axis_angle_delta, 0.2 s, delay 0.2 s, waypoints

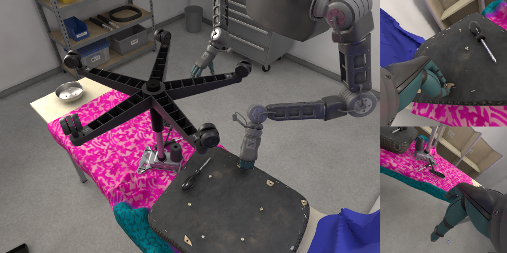R 161 -281 136, 0 0 -100, 100 0 0, 96, tips 15 -12 123, 21 106 124, 4 106 125, -13 107 122. L 364 234 95, 0 0 -100, -77 -64 0, 6, tips 15 -32 123, 16 -62 124, 7 -43 73, -10 -40 65. Base. Camera 940 666 1023, -41 -57 -71, -81 59 0

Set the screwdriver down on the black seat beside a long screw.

right position: 0.0 -0.1 0.0; rotation: 0.16 0.72 0.68 0.3; thumb: 0.0 0.0 0.0; index: 0.0 0.0 0.0; middle: 0.0 0.0 0.0; ring: 0.0 0.0 0.0
left position: 0.0 0.0 0.1; rotation: -0.14 -0.20 0.97 2.1; gripper: 0.1; thumb: 0.0 -0.2 0.0; index: 0.0 0.2 0.0; middle: 0.0 0.0 -0.3; ring: 0.0 0.0 -0.3
base: 0.0 0.1 0.0
